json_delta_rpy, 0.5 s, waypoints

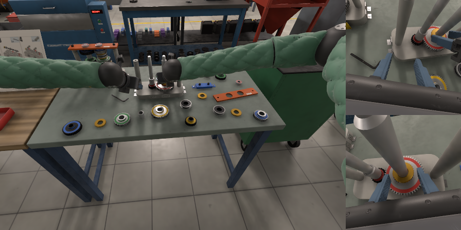R 869 -41 76, 70 12 -70, 17 -99 0, 58. L 800 108 107, 66 -24 -71, -34 -94 0, 49. Base. Head -6 45. Camera 146 -6 574, 69 -7 -72, -10 -100 0

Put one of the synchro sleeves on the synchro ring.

{"right": {"position": {"x": -79.1, "y": -111.7, "z": 5.3}, "rotation": {"roll": 0.0, "pitch": 0.1, "yaw": 3.6}, "grip": 0.59}, "left": {"position": {"x": -13.2, "y": -73.9, "z": -9.9}, "grip": 0.66}}
